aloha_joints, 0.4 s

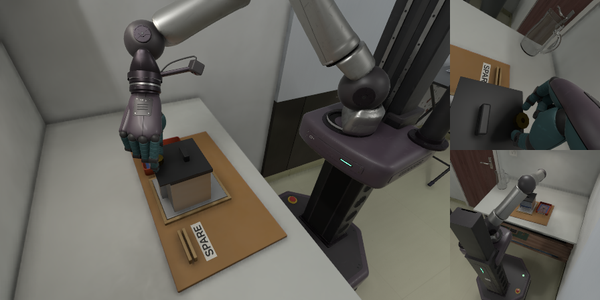R joints 51 46 47 81 5 56 -82, 583 -87 896, 1 -1 -100, 45 89 -1, 22, tips 15 21 124, 15 72 125, 7 43 74, -10 40 66, -22 39 59. Torso joints 574. Camera 658 313 1240, -40 -66 -63, -87 50 3
[0.891, 0.795, 0.828, 1.417, 0.085, 0.977, -1.433, 0.22, 0.015, 0.021, 0.124, 0.015, 0.072, 0.125, 0.007, 0.043, 0.074, -0.010, 0.040, 0.066, -0.022, 0.039, 0.059, 0.574]

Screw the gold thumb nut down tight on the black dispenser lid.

[0.661, 1.067, 0.892, 0.933, -0.193, 1.717, -2.054, 0.17, 0.015, 0.026, 0.124, 0.015, 0.067, 0.125, 0.007, 0.043, 0.075, -0.010, 0.041, 0.066, -0.021, 0.039, 0.060, 0.574]
